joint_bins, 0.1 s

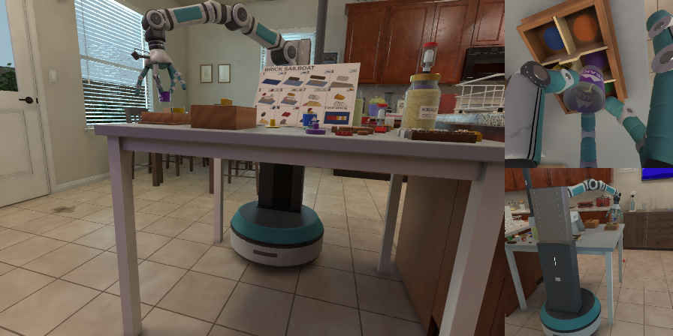R joints 32 66 45 7 73 127, 679 -355 969, 0 14 -99, -95 -31 -4, 41, tips 0 -31 147, 90 -29 145, 16 21 146, -18 23 147, -90 -29 145. Torso joints 759. Base. Camera 1585 298 888, -94 -28 -21, -30 95 3

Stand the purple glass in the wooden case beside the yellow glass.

128 133 126 129 125 127 42 128 128 128 128 128 128 128 128 128 128 128 128 128 128 128 128 128 128 128
